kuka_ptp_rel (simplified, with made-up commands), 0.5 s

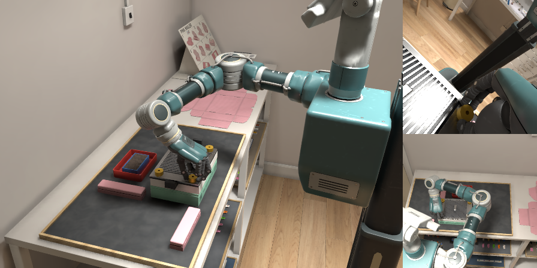R joints 91 14 -97 89 121 -104 -123, 407 24 110, 1 -1 -100, -94 -35 0, 20, tips 15 28 125, 24 62 126, 6 63 125, -10 40 66, -21 40 59. Torso joints 645. Base. Camera 21 855 743, 35 -81 -48, -91 -41 2

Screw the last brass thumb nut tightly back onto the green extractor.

PTP_REL {A1 -0.41, A2 12.55, A3 0.67, A4 6.80, A5 5.93, A6 22.74, A7 34.13}
GRIP(3.1)
SET_thumb({thumb_x 0.9, thumb_y 8.6, thumb_z -2.8})
SET_index({index_x -1.0, index_y -4.8, index_z -1.6})
SET_middle({middle_x -0.9, middle_y -5.1, middle_z -1.7})
SET_ring({ring_x 0.1, ring_y -0.1, ring_z -5.1})
SET_little({little_x 1.4, little_y 1.1, little_z -3.7})
SET_torso({t1 -1.0})
